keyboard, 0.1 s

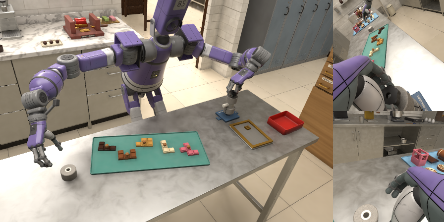R -368 738 697, 46 88 -9, -19 0 -98, 70, tips 15 4 124, 24 89 126, 7 89 125, -10 40 67. L 399 682 1147, 0 100 0, 86 0 52, 28, tips 14 -27 124, 24 -70 125, 7 -70 125, -10 -40 61. Base. Camera 833, 4 58 81, 100 -8 0

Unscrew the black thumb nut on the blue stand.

L> f1 q7 x16
